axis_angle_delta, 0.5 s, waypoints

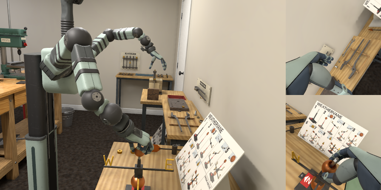R 476 -450 198, -1 38 -92, 100 3 0, 31, tips 13 16 104, 20 60 105, 5 61 105, -8 37 47. L 542 332 414, -1 0 -100, -98 17 1, 81, tips 13 10 103, 18 -89 104, 3 -89 105, -11 -90 102. Base. Camera 496 -1206 582, -3 97 -23, 100 4 5

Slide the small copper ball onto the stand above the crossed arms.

right position: 0.0 0.0 -2.9; rotation: -0.65 -0.64 -0.40 0.2; gripper: 1.7; thumb: 0.2 2.1 -0.6; index: -0.1 -1.1 -0.2; middle: 0.0 -1.1 -0.3; ring: 0.0 0.0 0.0
left position: 0.0 0.0 0.0; rotation: -1.00 -0.08 0.03 0.1
base: 0.0 0.0 0.0
